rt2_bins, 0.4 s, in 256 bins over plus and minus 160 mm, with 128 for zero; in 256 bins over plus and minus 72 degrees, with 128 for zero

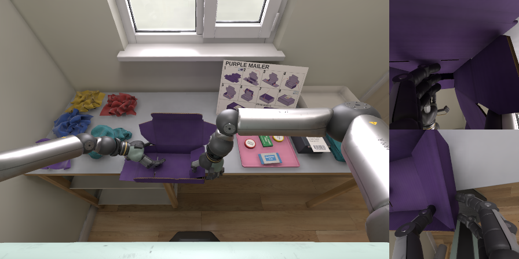R 415 -45 820, 3 16 -99, -12 -98 -16, 85, tips 0 -45 147, 23 11 147, 0 57 147, -23 12 147. L 509 161 798, 14 -82 -56, 99 8 14, 54, tips 0 39 145, 23 -34 144, 0 -33 147, -23 -33 147. Base. Head 0 52. Camera 125 0 1481, 62 0 -79, 0 -100 0

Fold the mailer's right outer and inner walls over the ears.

0 131 130 120 115 119 137 52 128 109 124 128 128 128 128 128 128 128 128 128 128 128 128 128 128 128 149 128 128 128 128 128 128 128 128 128 128 128 128 128 128 128 128 128
